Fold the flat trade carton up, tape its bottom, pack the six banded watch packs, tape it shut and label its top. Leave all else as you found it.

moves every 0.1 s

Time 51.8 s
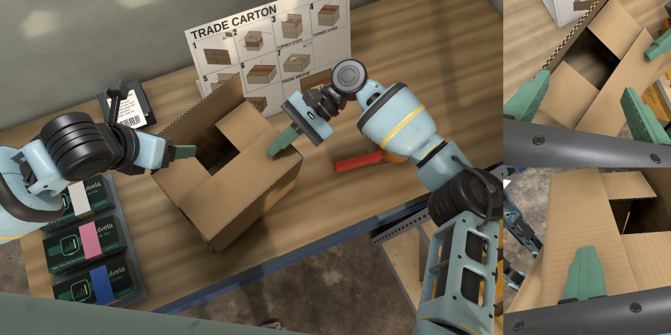C570 R507687324427544447435480573000e591660289 L460663318540583538588477457080e380632249

R502509498 L476494497518530494500
R502508498 L481498497518529494500
R502507498 L492510500516527494500
L504521504515526495500
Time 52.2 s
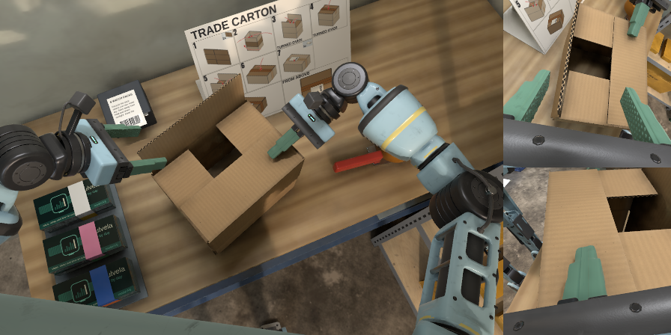C570 R508688323427544448435480573000e592660288 L452663317564568536559487420080e370643239

L514531507515525495500
L519531505514521495500
L520519495508512497500
L519506484503504500500e499503498
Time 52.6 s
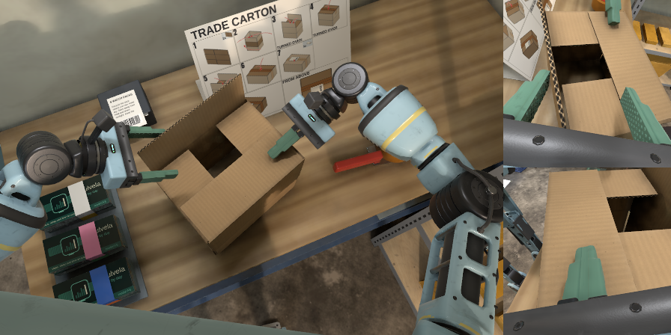C570 R508688323427543447435480573000e592660288 L459674318577558526533499405080e374656240

L518505480e496499496
L517512481e497504496
L515519485e499508497
R500505501 L512523487e500510497
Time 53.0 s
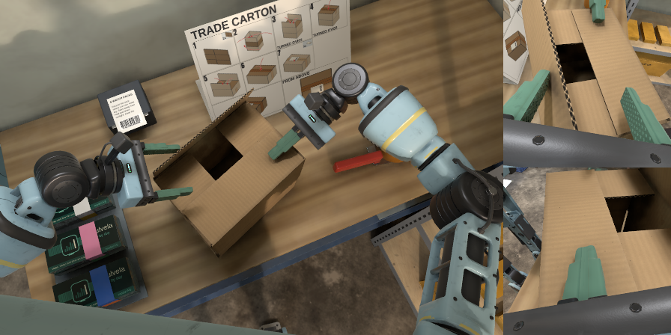C570 R508688323427544447435480573000e592660288 L466677310577558528533502406081e373657239

L512527488498501500500e501512497
L510529489497501499500e502513497
L508529492496501498500
L506528495495501498500
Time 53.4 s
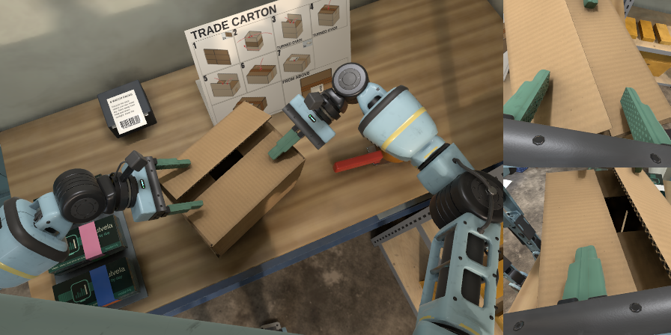C570 R508688323427543447435480573000e592660288 L469686306578557527532501405081e373662237

L503527497
L501524499
L499520499
hold
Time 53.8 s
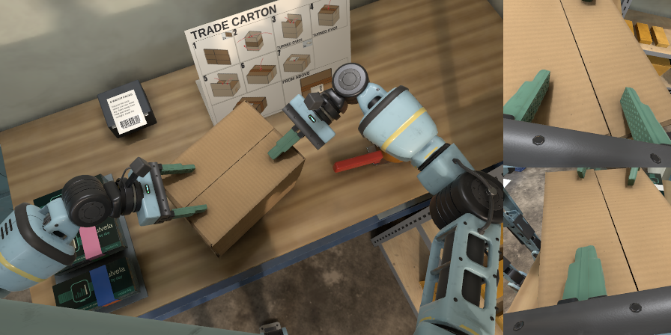C570 R508688323427544448435480573000e591660288 L471691305580554527532500405080e374665236

hold
R502503502501500498540
R512492510507503492540e513483499
R527480517514507486540e524470495
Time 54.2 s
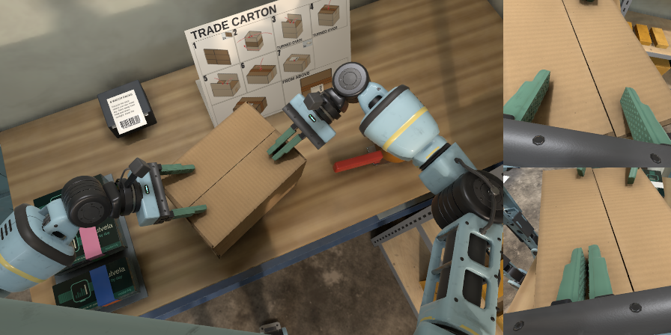C570 R508688323428546448435480573006e593658288 L471691305580553527532500405080e373666235

R541481515515508483540e532469487
R550492506513508482540e535474480
R554502502512509482528e537480475
R554502501511511482500
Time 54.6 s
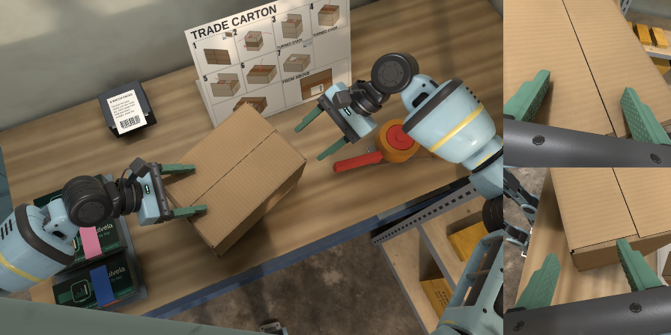C570 R530683327439575473440480578070e608646280 L471691306580553527532500405080e373666235

R553509501508512482500
R551515503507513483500
R547526503504513484500
R544534504501514484500
